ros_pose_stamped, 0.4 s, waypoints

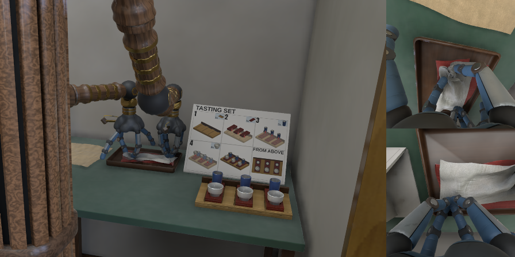R 754 -226 29, 0 0 -100, 71 70 0, 0, tips 0 -8 179, 11 0 180, 0 7 181, -11 0 180. L 687 -56 36, -1 -2 -100, 54 84 -2, 31, tips 0 25 179, 139 0 161, 0 -25 179, -139 0 161. Base. Camera -776 -558 617, 95 14 -28, 17 -98 6
right_pose: {position: {x: 0.7538, y: -0.2263, z: 0.0288}, orientation: {x: -0.385, y: -0.923, z: -0.001, w: 0.001}}
right_gripper: {position: 0.0000}
right_thumb: {thumb_x: 0.0000, thumb_y: -0.0078, thumb_z: 0.1792}
right_index: {index_x: 0.0106, index_y: 0.0000, index_z: 0.1802}
right_middle: {middle_x: -0.0003, middle_y: 0.0073, middle_z: 0.1808}
right_ring: {ring_x: -0.0108, ring_y: -0.0005, ring_z: 0.1802}
left_pose: {position: {x: 0.6865, y: -0.0558, z: 0.0362}, orientation: {x: 0.281, y: 0.960, z: -0.011, w: 0.000}}
left_gripper: {position: 0.0306}
left_thumb: {thumb_x: 0.0000, thumb_y: 0.0251, thumb_z: 0.1791}
left_index: {index_x: 0.1390, index_y: -0.0002, index_z: 0.1611}
left_middle: {middle_x: 0.0001, middle_y: -0.0251, middle_z: 0.1792}
left_ring: {ring_x: -0.1389, ring_y: -0.0001, ring_z: 0.1613}
base: {forward: 0.0000, left: 0.0000, turn_left: 0.000}

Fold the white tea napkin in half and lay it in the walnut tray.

right_pose: {position: {x: 0.7536, y: -0.2261, z: 0.0281}, orientation: {x: -0.381, y: -0.924, z: -0.002, w: 0.004}}
right_thumb: {thumb_x: 0.0000, thumb_y: 0.0217, thumb_z: 0.1585}
right_index: {index_x: -0.0319, index_y: 0.0001, index_z: 0.1455}
right_middle: {middle_x: -0.0002, middle_y: -0.0355, middle_z: 0.1465}
right_ring: {ring_x: 0.0315, ring_y: -0.0001, ring_z: 0.1464}
left_pose: {position: {x: 0.6870, y: -0.0563, z: 0.0345}, orientation: {x: 0.281, y: 0.960, z: -0.011, w: 0.001}}
left_gripper: {position: 0.0305}
left_index: {index_x: 0.1398, index_y: -0.0002, index_z: 0.1602}
left_middle: {middle_x: 0.0001, middle_y: -0.0249, middle_z: 0.1792}
left_ring: {ring_x: -0.1390, ring_y: -0.0001, ring_z: 0.1612}
base: {forward: 0.0002, left: 0.0002, turn_left: 0.001}
